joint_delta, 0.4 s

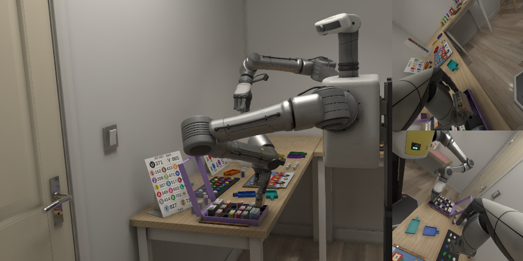R joints 65 94 -49 107 135 -76 -56, 523 -391 346, 1 1 -100, 8 100 1, 24, tips 14 23 134, 16 79 136, 7 47 80, -11 43 71. L joints 77 32 -106 134 26 -54 50, 378 -71 78, 16 10 -98, -8 99 9, 32, tips 13 -17 134, 17 -82 135, 7 -48 68, -11 -47 60. Torso joints 744. Base. Camera -41 1554 609, 38 -91 -16, -93 -37 -6

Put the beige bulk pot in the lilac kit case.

R499500500500500501499501t500500500i500500500m500500500r500500500 L480494488481478508497485t502483498i501516497m500500500r500500500 T501 B500500500
